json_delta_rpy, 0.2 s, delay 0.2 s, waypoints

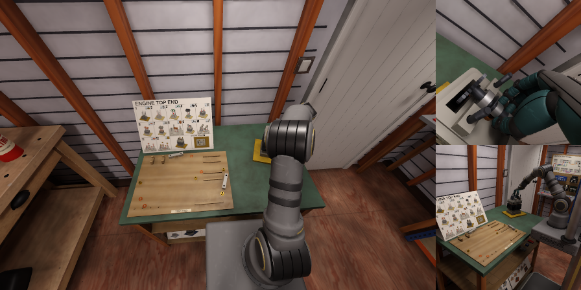R 568 -206 196, 1 4 -100, 96 -29 0, 15, tips 13 26 105, 21 55 105, 5 52 105. Base. Camera 17 153 746, 65 -4 -76, -6 -100 0

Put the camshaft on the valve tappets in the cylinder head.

{"arm": {"position": {"x": -0.3, "y": 0.5, "z": 1.3}, "rotation": {"roll": 0.6, "pitch": -0.1, "yaw": 0.0}, "grip": 0.40, "thumb": {"thumb_x": 0.0, "thumb_y": -10.3, "thumb_z": -1.0}, "index": {"index_x": 0.0, "index_y": 6.0, "index_z": 0.0}, "middle": {"middle_x": 0.0, "middle_y": 7.7, "middle_z": 0.0}}, "base": {"forward": -0.1, "left": 0.2, "turn_left": 0.0}}
